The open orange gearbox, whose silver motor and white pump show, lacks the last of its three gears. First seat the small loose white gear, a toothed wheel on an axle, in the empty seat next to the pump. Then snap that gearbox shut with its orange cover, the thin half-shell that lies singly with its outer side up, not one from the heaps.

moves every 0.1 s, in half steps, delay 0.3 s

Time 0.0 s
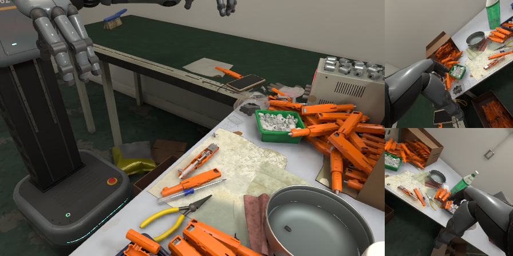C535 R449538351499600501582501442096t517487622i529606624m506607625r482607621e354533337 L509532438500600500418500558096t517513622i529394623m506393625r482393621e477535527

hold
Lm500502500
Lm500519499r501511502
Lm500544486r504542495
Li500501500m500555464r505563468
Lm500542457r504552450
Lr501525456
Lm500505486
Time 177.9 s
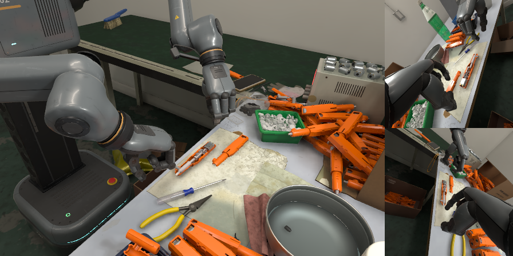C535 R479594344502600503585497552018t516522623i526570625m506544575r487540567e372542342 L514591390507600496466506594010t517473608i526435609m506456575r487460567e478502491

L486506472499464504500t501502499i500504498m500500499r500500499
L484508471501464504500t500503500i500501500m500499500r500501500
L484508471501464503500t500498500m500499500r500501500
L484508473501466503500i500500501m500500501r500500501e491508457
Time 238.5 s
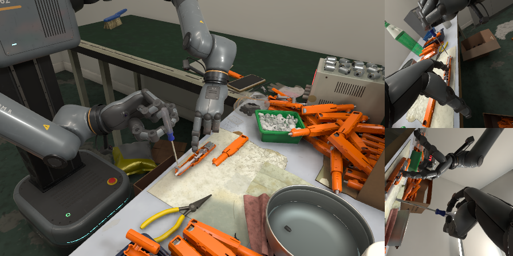C535 R490573356580504440555454569002t517533607i525556608m506545563r486543557e379520344 L508602390499600496519504598073t533514621i530390621m506460565r487462559e482524492

hold
hold
hold
L500502500
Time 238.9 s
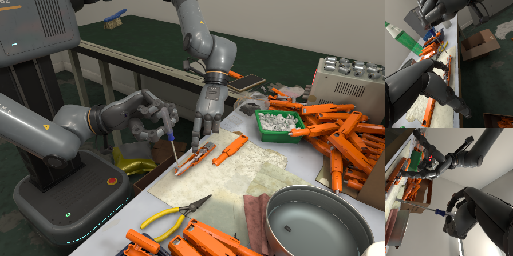C535 R490573356580504440555454569002t517533607i525556608m506545563r486543557e379520344 L508603390499600497519504598073t533514621i530390621m506460565r487462559e483524491

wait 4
L497500501
hold
hold
L500502500
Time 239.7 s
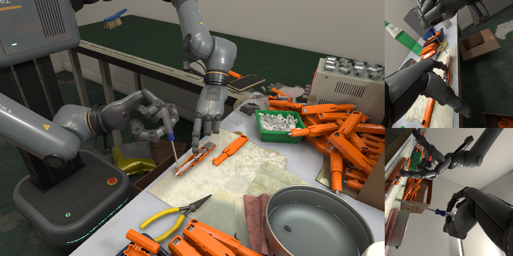C535 R490573356580504440555454569002t517533607i525556608m506545563r486543557e379520344 L508603390499600496519504598073t533514621i530390621m506460565r487462559e483524491

hold
hold
L498500499
hold
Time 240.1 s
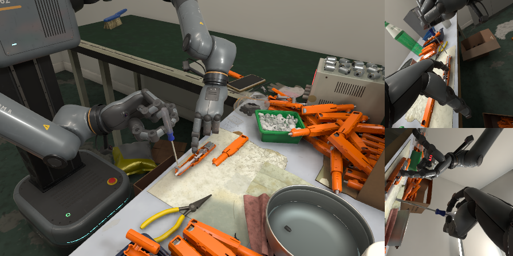C535 R490573356580504440555454569002t517533607i525556608m506545563r486543557e379520344 L508604390499600497519504598073t533514621i530390621m506460565r487462559e483525491

hold
hold
L499502502
hold
